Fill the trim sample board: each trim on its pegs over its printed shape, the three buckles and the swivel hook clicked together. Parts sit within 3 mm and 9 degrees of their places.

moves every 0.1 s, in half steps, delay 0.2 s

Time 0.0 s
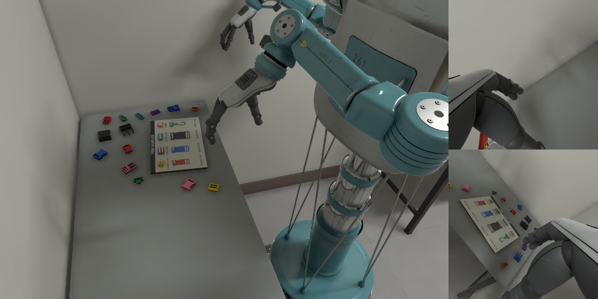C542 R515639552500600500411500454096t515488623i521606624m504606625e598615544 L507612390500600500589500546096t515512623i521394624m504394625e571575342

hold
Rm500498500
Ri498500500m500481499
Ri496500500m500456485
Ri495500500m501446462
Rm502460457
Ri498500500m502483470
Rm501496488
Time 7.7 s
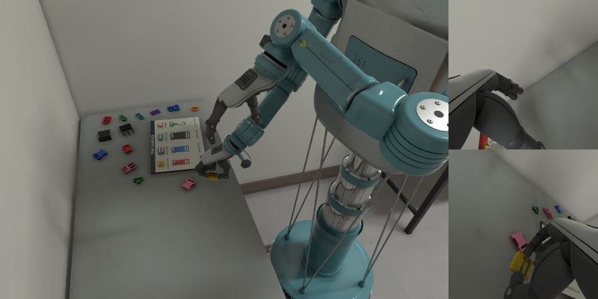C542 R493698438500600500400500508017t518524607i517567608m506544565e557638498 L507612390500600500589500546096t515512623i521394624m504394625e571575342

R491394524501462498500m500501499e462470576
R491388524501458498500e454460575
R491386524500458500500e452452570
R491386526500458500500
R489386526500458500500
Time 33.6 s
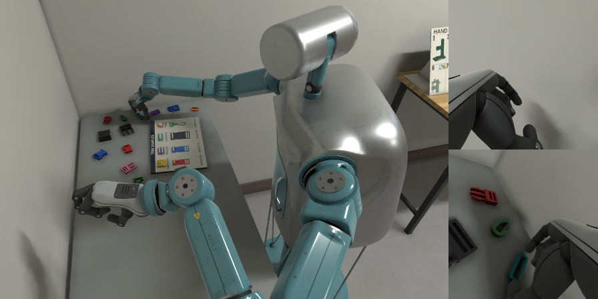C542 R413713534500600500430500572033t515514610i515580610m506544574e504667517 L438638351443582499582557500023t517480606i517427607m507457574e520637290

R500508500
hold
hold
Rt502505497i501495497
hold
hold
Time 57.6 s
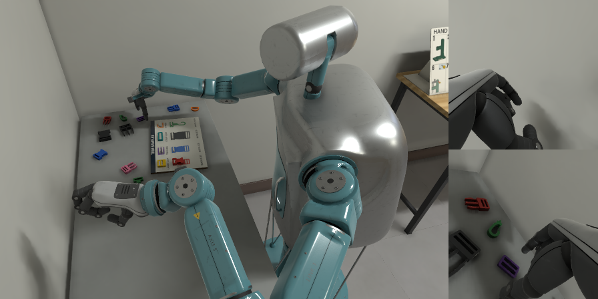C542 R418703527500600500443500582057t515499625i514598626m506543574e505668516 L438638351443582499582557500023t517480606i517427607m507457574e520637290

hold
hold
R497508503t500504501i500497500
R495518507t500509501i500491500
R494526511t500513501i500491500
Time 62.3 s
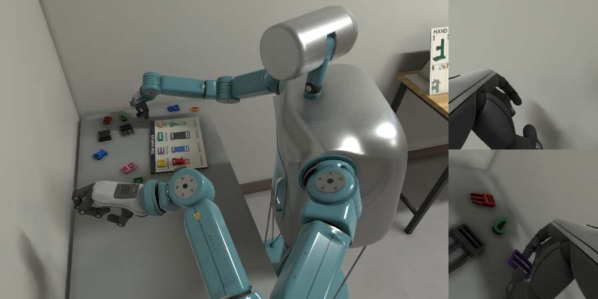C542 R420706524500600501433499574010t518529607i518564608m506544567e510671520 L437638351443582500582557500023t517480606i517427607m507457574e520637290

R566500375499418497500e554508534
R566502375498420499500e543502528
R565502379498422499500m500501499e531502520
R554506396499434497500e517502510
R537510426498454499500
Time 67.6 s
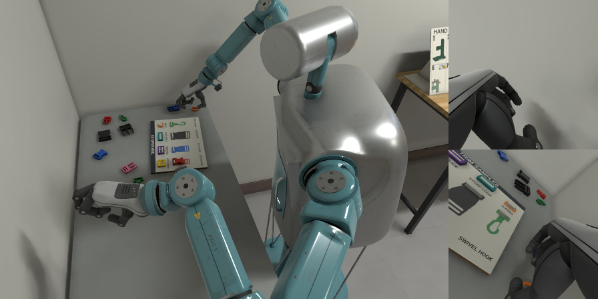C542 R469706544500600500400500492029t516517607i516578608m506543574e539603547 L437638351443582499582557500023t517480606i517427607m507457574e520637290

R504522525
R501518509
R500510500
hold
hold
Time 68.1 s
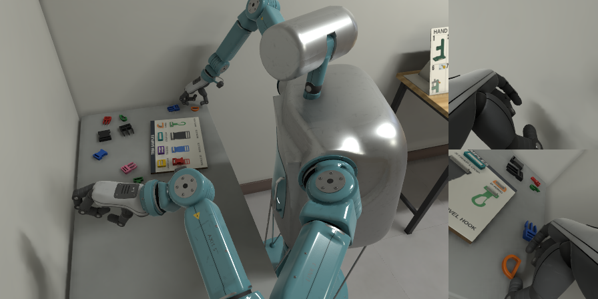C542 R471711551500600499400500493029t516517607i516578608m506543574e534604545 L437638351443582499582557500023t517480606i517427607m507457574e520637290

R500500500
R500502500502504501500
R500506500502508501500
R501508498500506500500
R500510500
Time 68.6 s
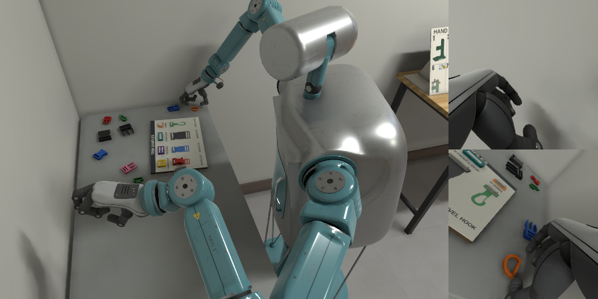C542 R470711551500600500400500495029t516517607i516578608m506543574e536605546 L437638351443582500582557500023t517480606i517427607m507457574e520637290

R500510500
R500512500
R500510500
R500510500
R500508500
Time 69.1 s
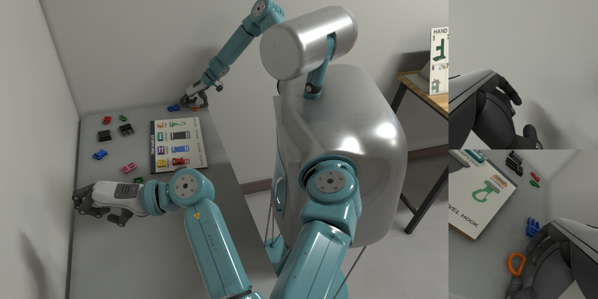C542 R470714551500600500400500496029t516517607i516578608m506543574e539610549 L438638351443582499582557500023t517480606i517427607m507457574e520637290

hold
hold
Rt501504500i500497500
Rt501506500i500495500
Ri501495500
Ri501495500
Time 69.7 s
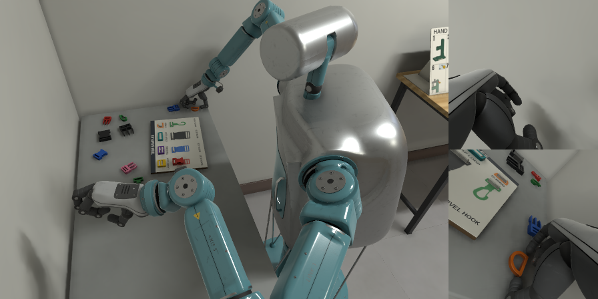C542 R470715551500600500400500496028t516517607i516577608m506543574e539611549 L438638351443582500582557500023t517480606i517427607m507457574e520637290

R500502500i501495500
Ri500495500
Rt500497500i499500500
Rt500500499i500499499m500500499
Rt500503499i500497499m500500497
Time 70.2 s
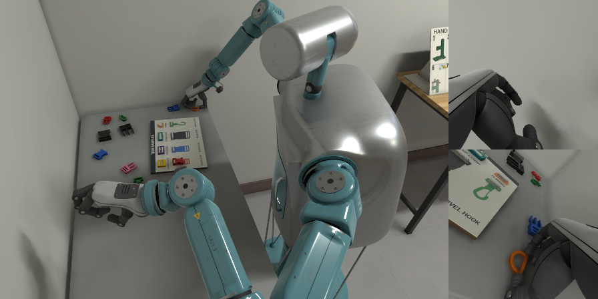C542 R470715551500600500400500496021t516521607i517569607m506543574e539611549 L438638351443582499582557500023t517480606i517427607m507457574e520637290

Rt500504499i500496499
R500498500m500500497
R500490500t501505499i501494499m500500497
R498480499m500500497
R498472499i501493498m500500497
R501468498t500505498m500500497
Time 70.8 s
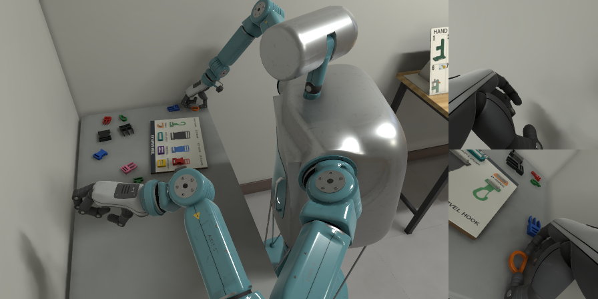C542 R470713551500600500400500496018t517523607i517569608m506543569e539609548 L438638351443582499582557500023t517480606i517427607m507457574e520637290

R498468493m500500497
R495470483
R494484470m500501498
R488496457
R482500443
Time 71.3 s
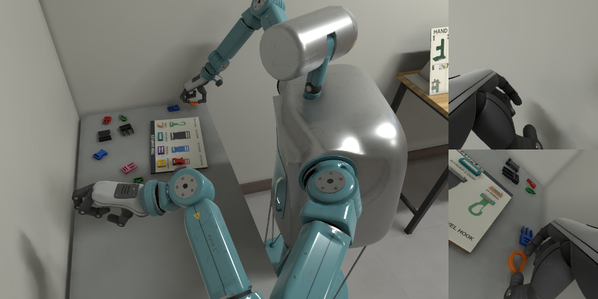C542 R470706547500600500400500496018t517523607i517569608m506544565e540603547 L437638350443582500582557500023t517480606i517427607m507457574e520637290

R477500432m500501499
R473500422
R469502419
R466500424500502500500
R467500433500504500500
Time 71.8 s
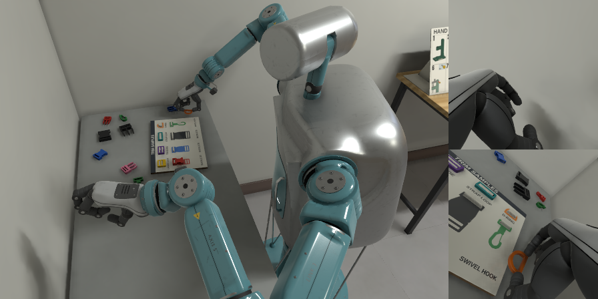C542 R464706531500600500400500496019t517523607i517569608m506545563e546616551 L438638351443582499582557500023t517480606i517427607m507457574e520637290

R466500441500510500500
R464502445500518500500
R464502453500528500500
R467502463500536500500
R468502471500546500500
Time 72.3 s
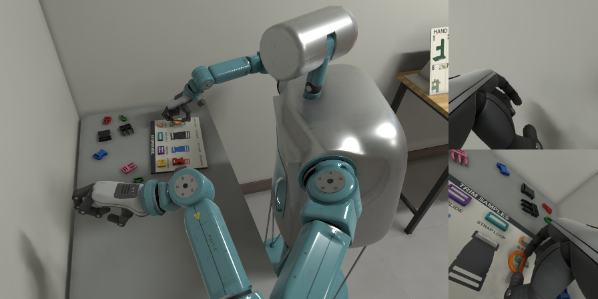C542 R455706514500600500400500506019t517523607i517569608m506545563e546653547 L437638351443582499582557500023t517480606i517427607m507457574e520637290

R469500478500552500500
R471500485500556500500
R474500491500556500500e440530453
R475500499501556498500e441518456
R477500505503556499500e447518453
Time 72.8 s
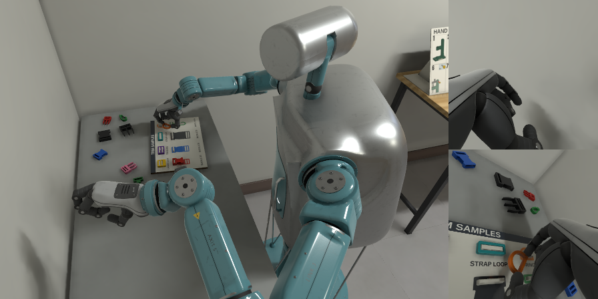C542 R446706508500600499416500554019t517523607i517569608m506545563e529672532 L438638351443582499582557500023t517480606i517427607m507457574e520637290

R480502510502556501500e451516453
R484502515500556500500
R488500521500554500500
R492500523502552501500
R494500523502544501500
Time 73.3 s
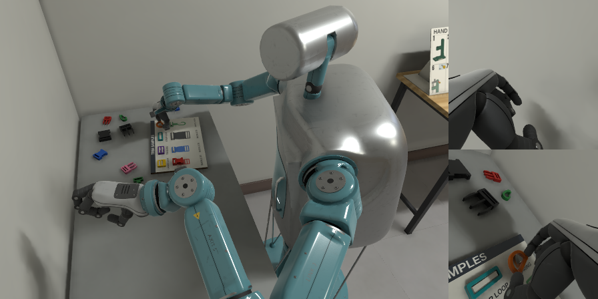C542 R441706511500600499454500589019t517523607i517569608m506545563e516676520 L437638351443582499582557500023t517480606i517427607m507457574e520637290

R496502522500534500500
R500508519500524500500
R501514515500516500500
R500516511500508500500
R500514506
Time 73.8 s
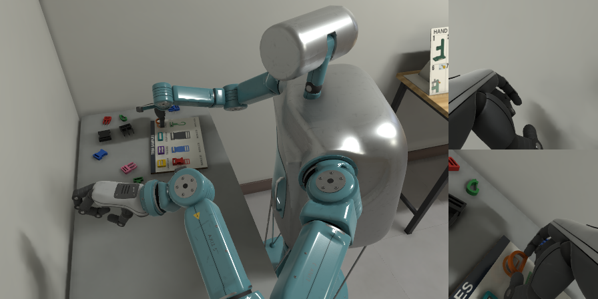C542 R440707517500600500482500598019t517523607i517569608m506545563e512676516 L438638351443582499582557500023t517480606i517427607m507457574e520637290

hold
Rt498505498
hold
hold
R500502500
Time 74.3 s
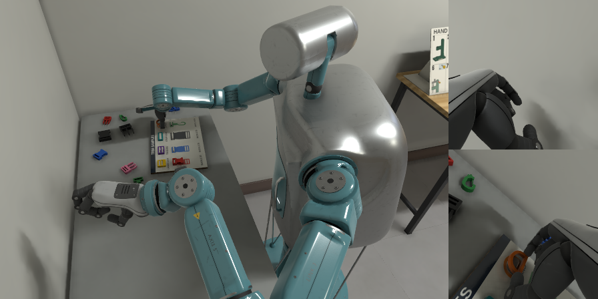C542 R440709517500600500483500599019t516523607i517569608m506545563e512677515 L438638351443582499582557500023t517480606i517427607m507457574e520637290

R500504500501494498500
R502506501501490498500
R502508501500492500500
R500510500
R499510502
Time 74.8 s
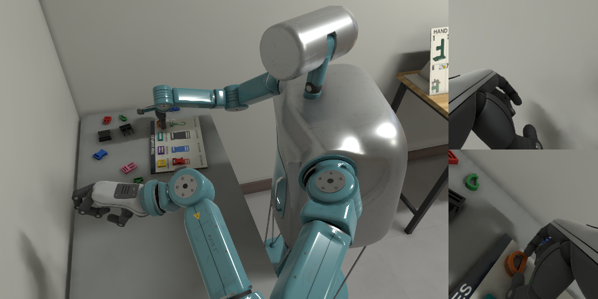C542 R440710517501600500478500598019t516523607i517569608m506545563e513677516 L438638351443582499582557500023t517480606i517427607m507457574e520637290

R500510500
hold
hold
Rt500504498
Rt500502499i500497499
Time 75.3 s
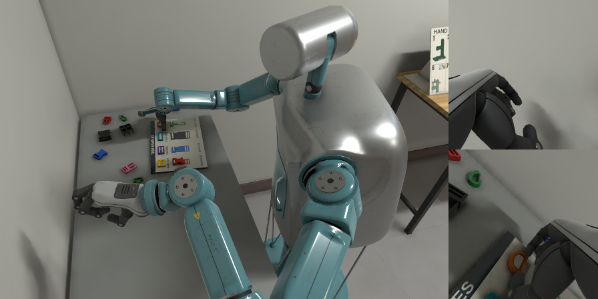C542 R440712518500600500478500598019t516523607i517569608m506545563e514677516 L437638351443582499582557500023t517480606i517427607m507457574e520637290

R500498500t500499500i500500501
Ri500501500
Rt500498500i500502500
Rt500497500i500502499
R500498500t499496500i499503500
R500492500t499496500i499506500m500499504
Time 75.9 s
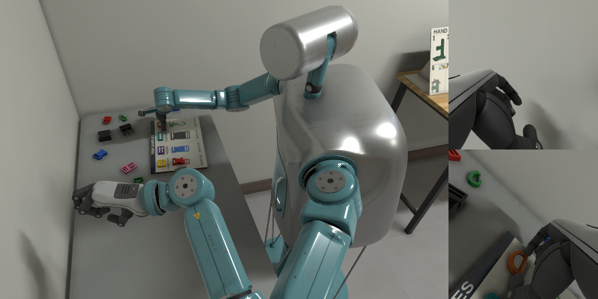C542 R440712518500600500478500597021t516522607i517571608m506545563e514677516 L438638351443582499582557500023t517480606i517427607m507457574e520637290

R500482500t500498500m500498507
R499474496500498500500m500498508
R498472489500492500500i500500499m500500506
R494480470500480500500m500500504
R492492446500464500500e501498503
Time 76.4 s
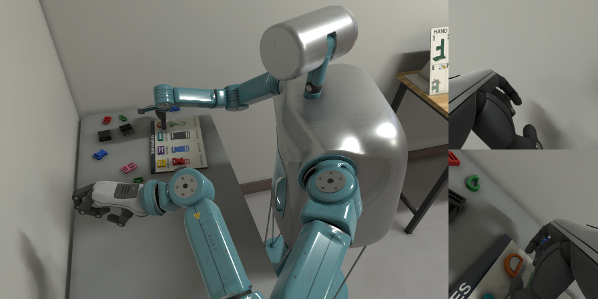C542 R440708517500600500476500597027t515518607i516577608m506543571e513676517 L438638351443582499582557500023t517480606i517427607m507457574e520637290

R488498415500446500500e500502500
R484500390500432500500e498504493
R481500374500422500500e494504487
R481500370500416500500e488502485
R479500367498414499500e483500481
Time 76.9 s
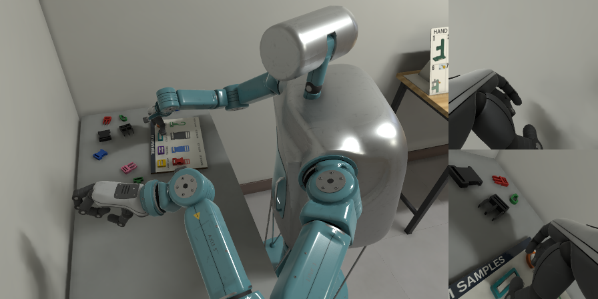C542 R437706496500600501436500577027t516518607i516576607m506543574e512677515 L437638351443582499582557500023t517480606i517427607m507457574e520637290

R480500365498414499500e479498476
R479500367498416499500e472494471
R480502372498418499500e469492468
R482500390497428501500e471490468
R487502412497444501500e474490472
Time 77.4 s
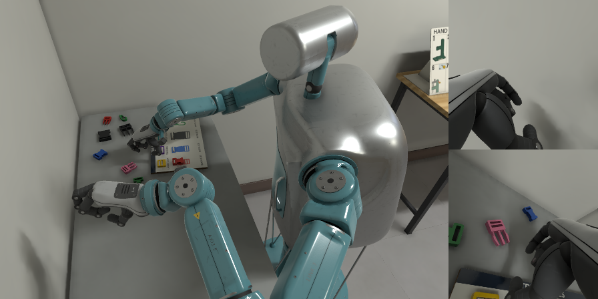C542 R432706465500600501401500517027t516518607i516576607m506543574e507676510 L438638351443582499582557500023t517480606i517427607m507457574e520637290

R491510442498462499500
R493520466498478499500
R496522486
R499518496
R500510500
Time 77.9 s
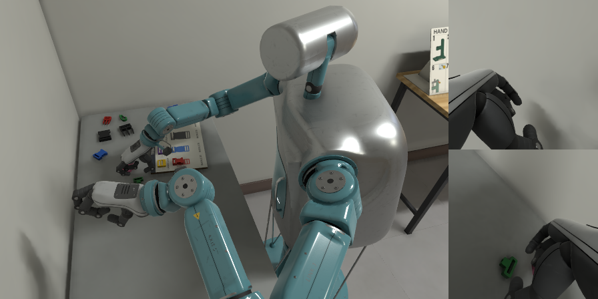C542 R429709444500600501404500471027t516518607i516576607m506543574e502675503 L437638351443582499582557500023t517480606i517427607m507457574e520637290

hold
R499500502500498500500
hold
R500500500500500500500
hold
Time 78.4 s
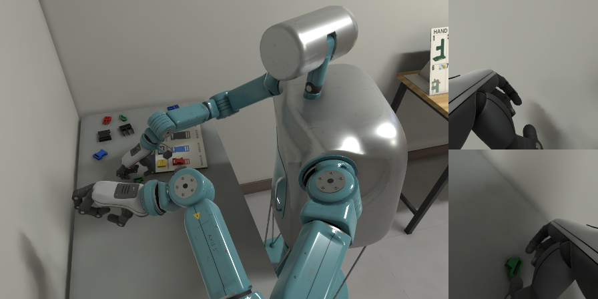C542 R429711443500600500404500470027t516518607i516576607m506543574e502675503 L438638351443582499582557500023t517480606i517427607m507457574e520637290

R500504500
R499506502
R500508500
R500510500
R500510500
R500510500
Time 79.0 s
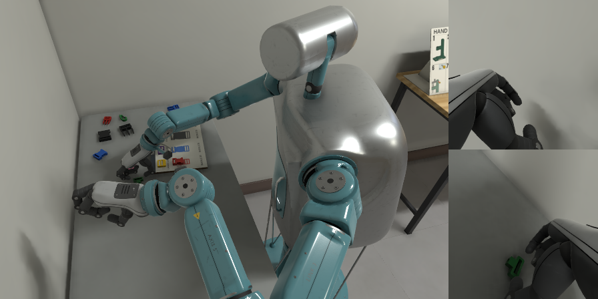C542 R429712444500600500404500470027t516518607i516576607m506543574e502676503 L438638351443582499582557500023t517480606i517427607m507457574e520637290

R500510500
R502510501
R500508500
R500508500
hold
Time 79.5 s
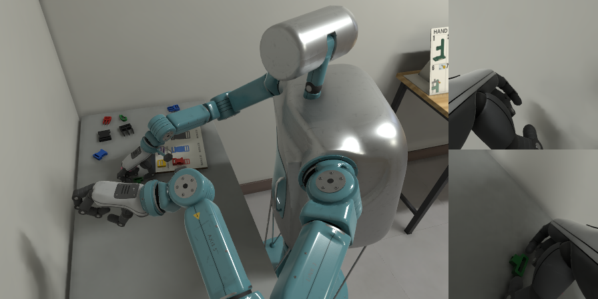C542 R429714444500600500404500470027t516518607i516576607m506543574e503676502 L437638351443582499582557500023t517480606i517427607m507457574e520637290

hold
hold
Rt501505500i500495501
hold
hold
Ri501495500
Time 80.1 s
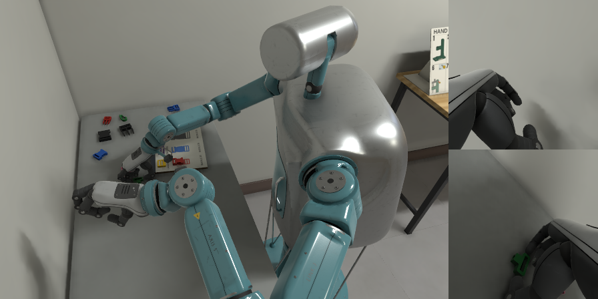C542 R429715444500600500404500470024t516520607i516574607m506543574e503677502 L438638351443582499582557500023t517480606i517427607m507457574e520637290

Rt501501500i501495500
Rt500499500i500495500
Ri499500500
Rt500502499i500499499m500500499
Rt501505499i501497499m500500497
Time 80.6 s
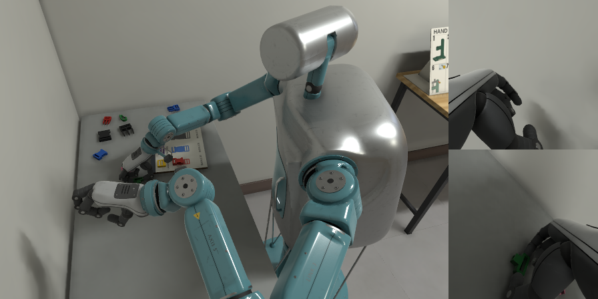C542 R429715444500600500404500470019t516522607i517568607m506543574e503677502 L438638351443582499582557500023t517480606i517427607m507457574e520637290

Rt501505499i501496499
R500496500t501506499i501494499m500500497
R500488500m500500497
R500472500m500500497
R499458502m500500497
R502460511500492500500
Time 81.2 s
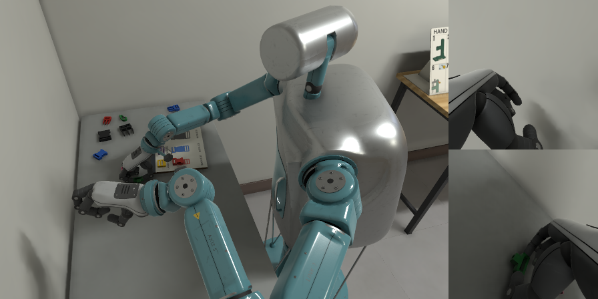C542 R429712444500600500404500470016t517524607i517568608m506543568e503676503 L437638351443582499582557500023t517480606i517427607m507457574e520637290

R508472531500482500500t500505498i501494498m500500497
R514486556500470500500
R521496584500454500500
R527500607499440497500m500501498
R534500625499432497500
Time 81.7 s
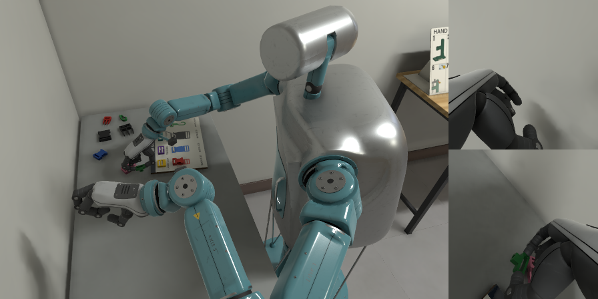C542 R431706452500600501411500455016t517524607i518568608m506543565e504673510 L437638351443582500582557500023t517480606i517427607m507457574e520637290

R535500634498428499500
R534500637500426500500
R534500637501426498500
R533498635501424498500
R533500627498428499500
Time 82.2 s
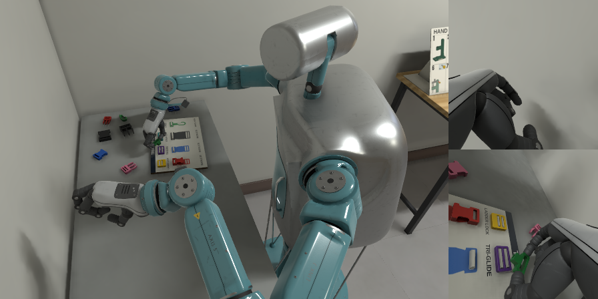C542 R440706486500600501455501411017t517524607i518568608m506544563e515662531 L438638351443582500582557500023t517480606i517427607m507457574e520637290

R531500615498436499500
R525504592501448498500
R518510564503462497500
R511516536503478497500
R505518515
